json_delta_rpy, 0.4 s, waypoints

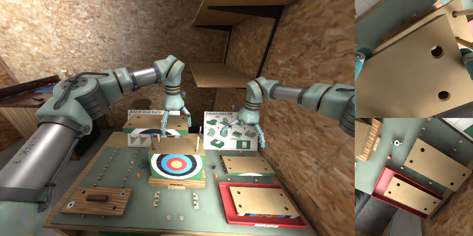R 600 -309 325, 0 -2 -100, 0 -100 2, 142, tips 0 -101 134, 87 50 134, -87 50 135. L 571 39 401, 0 0 -100, 0 -100 0, 132, tips 0 74 148, 64 -35 148, -65 -36 147. Base. Camera 119 2 714, 85 3 -53, 4 -100 0

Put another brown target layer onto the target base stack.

{"right": {"position": {"x": 14.1, "y": -34.3, "z": -107.1}, "rotation": {"roll": 0.1, "pitch": 0.0, "yaw": 0.0}, "thumb": {"thumb_x": 0.0, "thumb_y": -0.2, "thumb_z": 0.6}, "index": {"index_x": 0.3, "index_y": 0.1, "index_z": -0.2}, "middle": {"middle_x": -0.3, "middle_y": 0.1, "middle_z": -0.2}}, "left": {"position": {"x": -0.2, "y": -87.1, "z": 1.1}, "rotation": {"roll": 0.1, "pitch": -0.2, "yaw": -0.1}, "grip": 0.82, "thumb": {"thumb_x": 1.0, "thumb_y": -5.0, "thumb_z": 1.0}, "index": {"index_x": -49.0, "index_y": 8.1, "index_z": 0.0}, "middle": {"middle_x": 51.0, "middle_y": 11.0, "middle_z": 0.0}}}
